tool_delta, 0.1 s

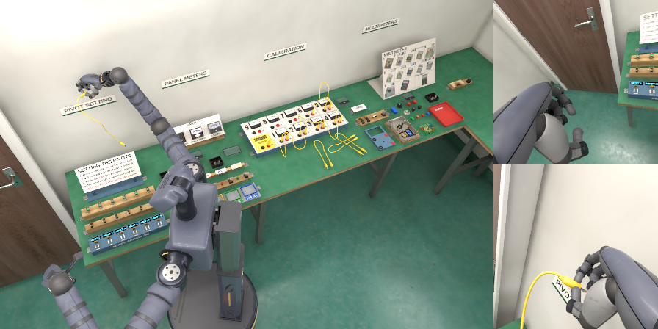R -695 1281 1322, -48 87 -12, -81 -38 45, 0, tips 17 36 105, 19 56 107, 6 45 63, -10 43 56, -22 41 51. L -639 1479 564, 9 98 18, 89 0 -46, 11, tips 17 -28 106, 17 -65 107, 6 -43 74, -10 -40 66, -21 -39 60. Base. Camera 1851, 2 80 60, 100 -2 0

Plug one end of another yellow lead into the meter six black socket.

R526513464498507484501t503519489i504480485m500499501r500500500l501499501 L500500500500500500500 B500500500
